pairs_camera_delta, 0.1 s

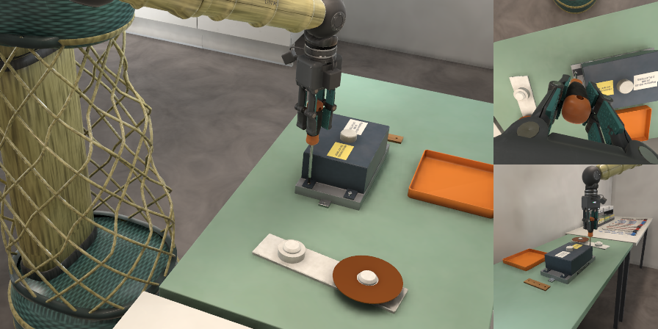R 142 -93 1425, -2 84 54, 79 -32 52, 30. Camera 1701, 3 -84 -54

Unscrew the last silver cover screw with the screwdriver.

position x=-1 y=+1 z=+1 rotation rx=-0.5 ry=+17.4 rz=+11.3 grip=-9
